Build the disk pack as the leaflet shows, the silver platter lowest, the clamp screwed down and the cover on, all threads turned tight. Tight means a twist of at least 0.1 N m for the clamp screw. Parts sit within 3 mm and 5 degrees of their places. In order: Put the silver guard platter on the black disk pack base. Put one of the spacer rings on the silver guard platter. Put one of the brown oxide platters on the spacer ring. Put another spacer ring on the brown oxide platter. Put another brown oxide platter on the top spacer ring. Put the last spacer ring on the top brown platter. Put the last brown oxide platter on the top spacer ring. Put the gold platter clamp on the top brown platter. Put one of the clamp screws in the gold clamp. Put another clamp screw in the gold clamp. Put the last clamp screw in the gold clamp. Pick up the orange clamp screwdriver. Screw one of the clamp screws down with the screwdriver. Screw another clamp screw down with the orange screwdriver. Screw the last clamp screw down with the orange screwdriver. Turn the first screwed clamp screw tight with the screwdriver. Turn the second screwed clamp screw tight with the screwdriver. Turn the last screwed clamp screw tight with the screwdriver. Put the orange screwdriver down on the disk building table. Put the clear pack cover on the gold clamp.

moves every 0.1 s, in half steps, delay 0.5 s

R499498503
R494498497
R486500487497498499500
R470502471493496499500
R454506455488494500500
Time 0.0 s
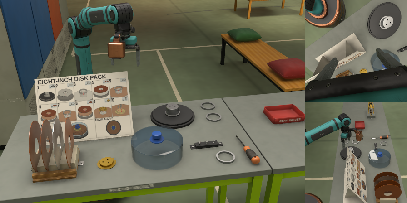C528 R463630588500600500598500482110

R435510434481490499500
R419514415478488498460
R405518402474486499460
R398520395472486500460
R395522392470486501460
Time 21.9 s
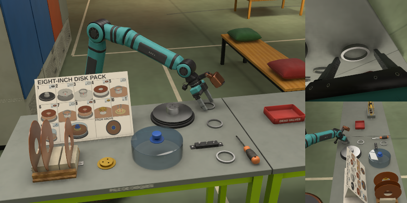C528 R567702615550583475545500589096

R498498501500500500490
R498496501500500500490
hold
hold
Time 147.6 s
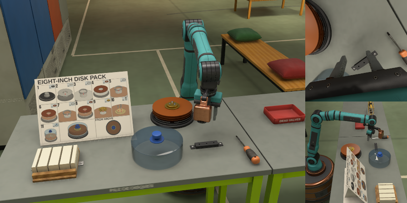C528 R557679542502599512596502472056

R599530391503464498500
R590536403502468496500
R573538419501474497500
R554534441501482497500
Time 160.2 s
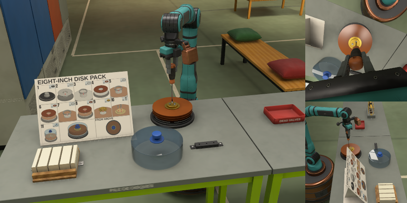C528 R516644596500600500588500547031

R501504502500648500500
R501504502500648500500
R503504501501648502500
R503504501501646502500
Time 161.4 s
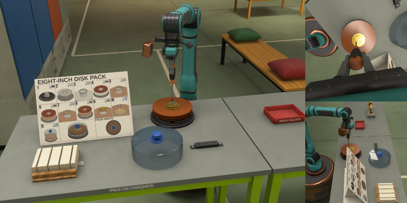C528 R517644596500600500451500413031

R498504501502566499500
R498504501502536499500
hold
hold
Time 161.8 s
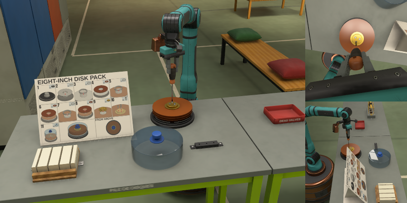C528 R517644596500600500403500474031

hold
hold
R502496503501480502500
R502490503501454502500
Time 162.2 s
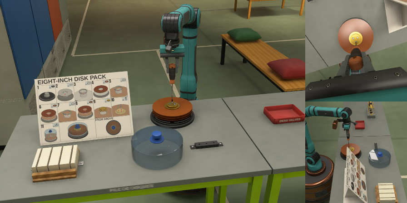C528 R517644596500600501400500502031

R502488503501414502500
R500486504500386500500
R499492503500366500500
R501496502500358500500
R501498502500356500500
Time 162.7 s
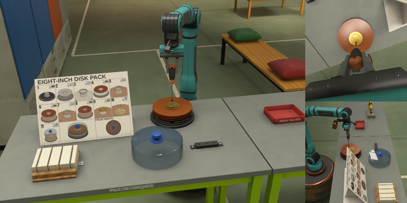C528 R517644596500600501400500498031

R502496503500354500500
R502496503498354501500
R502496503498354501500
R501498502498354501500
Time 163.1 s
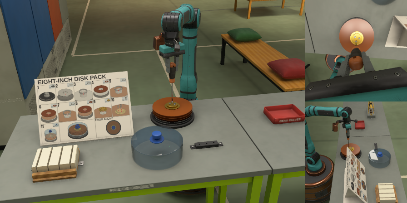C528 R516642596500600501420501440031

R499498503500354500500
R499498503500354500500
R499496503499354498500
R499496503499354498500
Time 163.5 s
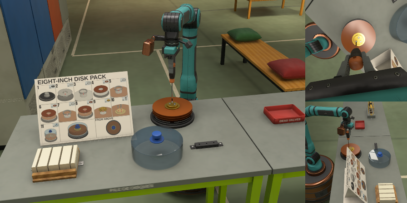C528 R517642596499600501490501401031

R499496503499354498500
R501498502500354500500
R501498502500354500500
R501498502500354500500
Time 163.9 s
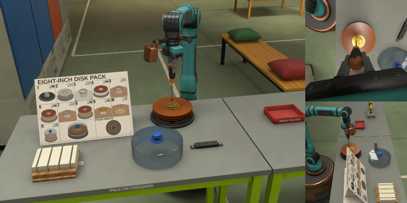C528 R517642596499600500566501425031

R499498503500354500500
R499498503500354500500
R499496503502354499500
R501496502502354499500
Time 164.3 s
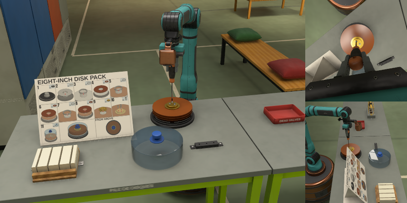C528 R517642596499600499600501498031

R500498500502358499500
R500506500500376500500
R501512502500404500500
R501512502500464500500
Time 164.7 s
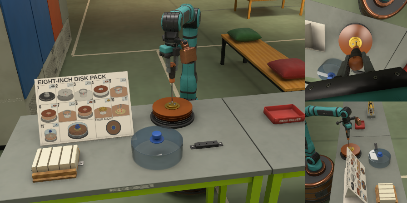C528 R516642596500600499569501572031

R501506502502526499500
R501504502502584499500
R501504502502618499500
R500504504500636500500
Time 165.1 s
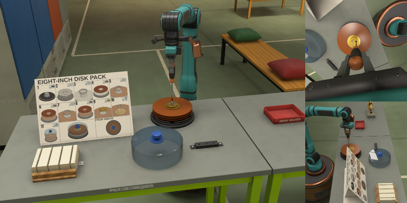C528 R516643596501600500493500600031

R500504504500642500500
R502504503500644500500
R502504503500646500500
R502504503500646500500
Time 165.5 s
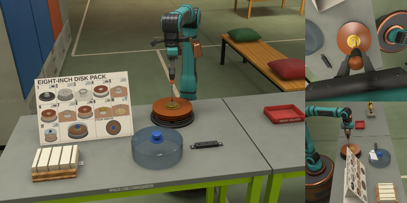C528 R516644596501600500512500599031

R502504503500646500500
R501504502500646500500
R501504502500646500500
R501504502500646500500
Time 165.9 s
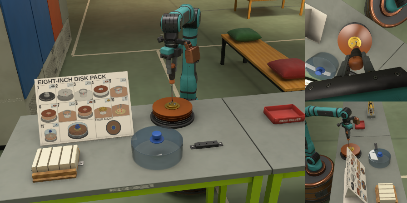C528 R516644596500600500579500562031

R501504502500646500500
R503504501501646502500
R503504501501646502500
R503504501501646502500
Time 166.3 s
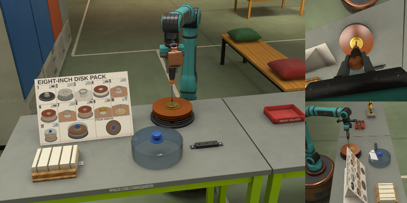C528 R516644596500600499599500485031

R501504502501646502500
R501504502500646500500
R500504500500646500500
R500504500501646502500
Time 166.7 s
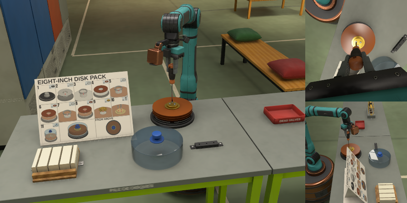C528 R517644596500600500557500418031

R500504500501646502500
R499504503501644502500
R499504503500642500500
R499504503500628500500
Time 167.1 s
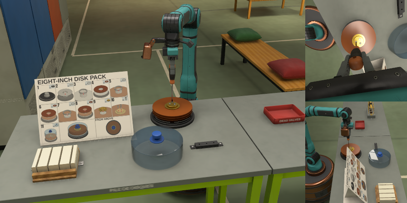C528 R517644596500600500480500402031

R499504503502608499500
R499504503503570501500
R499504503502538499500
hold
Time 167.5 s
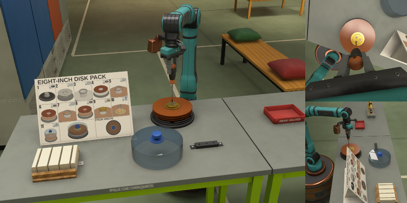C528 R517644596500600500415500447031

hold
hold
hold
R501496502501480502500
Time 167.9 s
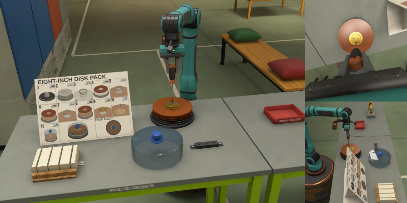C528 R517644596500600500400500499031

R501490502501454502500
R501488502501416502500
R500486504501386502500
R502490503500366500500
R502494503500358500500
